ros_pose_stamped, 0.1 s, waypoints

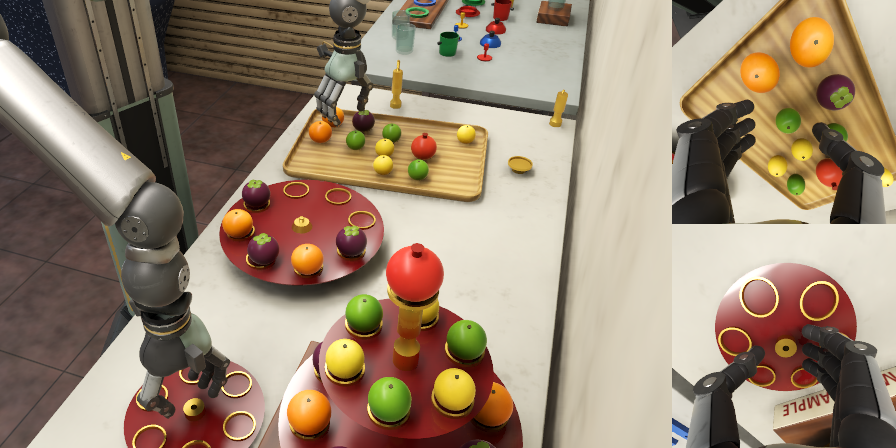R 604 -332 846, 0 0 -100, -5 100 0, 43, tips 0 -32 145, 23 29 146, 0 29 146, -23 29 146. L 256 355 896, 0 -1 -100, 17 99 -1, 67, tips 0 43 144, 23 -42 146, 0 -41 147, -23 -42 146. Base. Camera 1129 -557 1585, -55 55 -63, 71 70 0
right_pose: {position: {x: 0.6035, y: -0.3316, z: 0.8460}, orientation: {x: 0.026, y: -1.000, z: 0.000, w: 0.002}}
right_gripper: {position: 0.0433}
right_thumb: {thumb_x: 0.0000, thumb_y: -0.0319, thumb_z: 0.1448}
right_index: {index_x: 0.0230, index_y: 0.0291, index_z: 0.1465}
right_middle: {middle_x: 0.0000, middle_y: 0.0291, middle_z: 0.1465}
right_ring: {ring_x: -0.0230, ring_y: 0.0291, ring_z: 0.1464}
left_pose: {position: {x: 0.2561, y: 0.3554, z: 0.8960}, orientation: {x: 0.084, y: 0.996, z: -0.005, w: 0.000}}
left_gripper: {position: 0.0665}
left_thumb: {thumb_x: 0.0000, thumb_y: 0.0428, thumb_z: 0.1444}
left_index: {index_x: 0.0230, index_y: -0.0418, index_z: 0.1460}
left_middle: {middle_x: 0.0000, middle_y: -0.0414, middle_z: 0.1465}
left_ring: {ring_x: -0.0230, ring_y: -0.0417, ring_z: 0.1463}
base: {forward: 0.0000, left: 0.0000, turn_left: 0.000}

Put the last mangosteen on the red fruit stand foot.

right_pose: {position: {x: 0.6036, y: -0.3320, z: 0.8457}, orientation: {x: 0.026, y: -1.000, z: 0.000, w: 0.002}}
right_gripper: {position: 0.0432}
right_thumb: {thumb_x: 0.0000, thumb_y: -0.0314, thumb_z: 0.1447}
right_index: {index_x: 0.0230, index_y: 0.0288, index_z: 0.1468}
right_middle: {middle_x: 0.0000, middle_y: 0.0288, middle_z: 0.1468}
right_ring: {ring_x: -0.0230, ring_y: 0.0288, ring_z: 0.1468}
left_pose: {position: {x: 0.2427, y: 0.4133, z: 0.8736}, orientation: {x: 0.047, y: 0.999, z: -0.003, w: 0.002}}
left_gripper: {position: 0.0667}
left_thumb: {thumb_x: 0.0000, thumb_y: 0.0426, thumb_z: 0.1446}
left_index: {index_x: 0.0230, index_y: -0.0421, index_z: 0.1460}
left_middle: {middle_x: 0.0000, middle_y: -0.0410, middle_z: 0.1462}
left_ring: {ring_x: -0.0230, ring_y: -0.0421, ring_z: 0.1463}
base: {forward: 0.0000, left: -0.0002, turn_left: 0.000}
